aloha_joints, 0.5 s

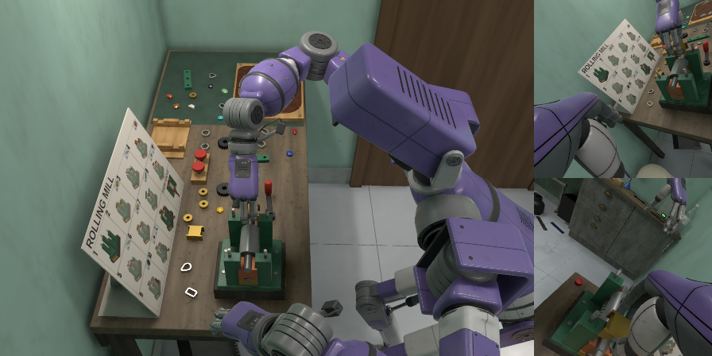R joints 136 43 -94 105 119 -60 -33, 475 -42 195, 0 0 -100, 1 100 0, 28, tips 15 27 124, 23 69 125, 6 69 124, -10 42 56. L joints 132 84 -71 113 107 -78 -7, 448 310 272, 0 0 -100, -77 64 0, 96, tips 15 12 123, 21 -106 124, 4 -106 125, -13 -107 122. Torso joints 318. Base. Camera 407 672 1095, 3 -67 -74, -100 -3 -1
[2.312, 1.469, -1.248, 1.972, 1.872, -1.360, -0.129, 1.00, 0.015, 0.012, 0.123, 0.021, -0.106, 0.124, 0.004, -0.106, 0.125, -0.013, -0.107, 0.122, 2.378, 0.757, -1.644, 1.834, 2.076, -1.043, -0.575, 0.29, 0.015, 0.027, 0.124, 0.023, 0.069, 0.125, 0.006, 0.069, 0.124, -0.010, 0.042, 0.056, 0.318, 0.000, 0.000, 0.000]

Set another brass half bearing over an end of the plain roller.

[2.312, 1.469, -1.248, 1.972, 1.872, -1.360, -0.129, 1.00, 0.015, 0.012, 0.123, 0.021, -0.106, 0.124, 0.004, -0.106, 0.125, -0.013, -0.107, 0.122, 2.349, 0.752, -1.638, 1.815, 2.089, -1.053, -0.618, 0.14, 0.017, 0.048, 0.116, 0.022, 0.058, 0.122, 0.005, 0.058, 0.120, -0.010, 0.043, 0.056, 0.318, 0.000, 0.000, 0.000]
